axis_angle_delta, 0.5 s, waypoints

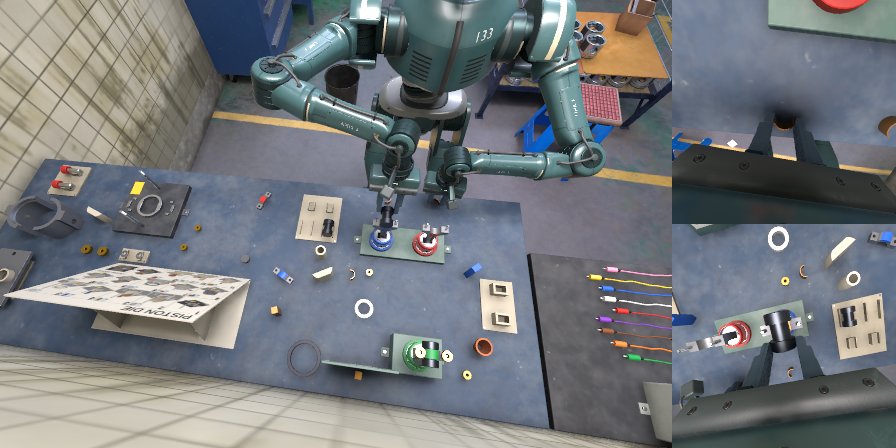R 459 -107 1005, 25 -2 -97, 0 -100 2, 33. L 331 56 844, -1 1 -100, -13 -99 -1, 28. Base. Camera 827 -167 1697, -40 -9 -91, -13 99 -4

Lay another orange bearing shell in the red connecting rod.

right position: 0.1 0.1 -1.3; rotation: 0.00 -0.13 0.99 0.4; gripper: 2.2
left position: 0.0 0.0 0.0; gripper: 2.6
base: 0.0 0.0 0.0
